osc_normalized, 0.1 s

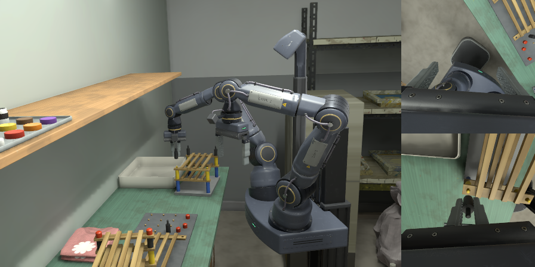R 437 -470 223, 0 0 -100, -99 12 0, 19. L 297 241 410, 0 0 -100, 50 -87 0, 110. Base. Camera 556 1429 793, -13 -96 -24, -99 14 -4

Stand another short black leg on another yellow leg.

[0.001, 0.001, -0.030, 0.000, 0.000, 0.000, 1.00, 0.000, 0.000, 0.000, 0.000, 0.000, 0.000, -1.00, 0.000, 0.000, 0.000]
